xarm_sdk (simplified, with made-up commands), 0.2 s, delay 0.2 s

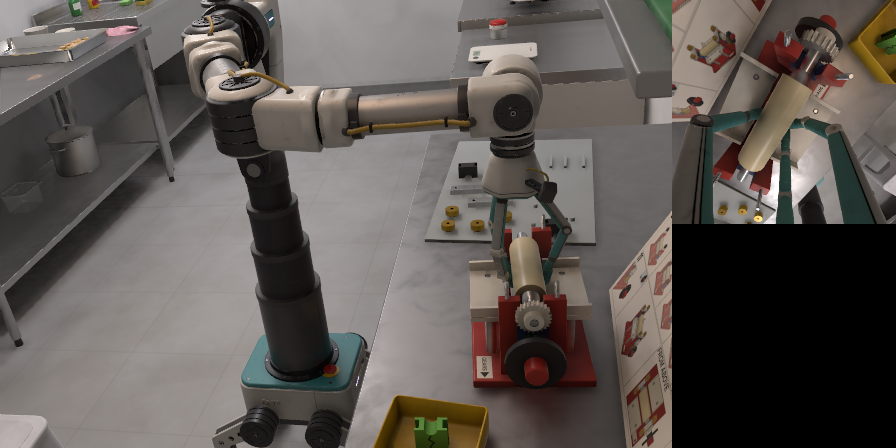R 565 -511 117, 0 -3 -100, -100 -7 0, 22, tips 0 -39 199, 4 5 199, -4 5 199. Base. Camera 590 -1459 727, -26 85 -46, 97 22 -13
arm.set_servo_cartesian([565.2, -510.6, 116.8, 179.8, -1.7, -85.7])
arm.set_gripper_position(106)
arm.move_thumb(0.0, -39.3, 199.0)
arm.move_index(3.8, 5.0, 199.5)
arm.move_middle(-3.9, 5.0, 199.2)
base.move(0.0, 0.0, 0.0)

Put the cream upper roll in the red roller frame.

arm.set_servo_cartesian([564.9, -510.1, 109.6, 180.1, -1.7, -85.7])
arm.set_gripper_position(149)
arm.move_thumb(0.0, -16.1, 193.8)
arm.move_index(-21.3, -12.8, 185.0)
arm.move_middle(21.1, -11.9, 184.9)
base.move(0.1, 0.0, 0.0)
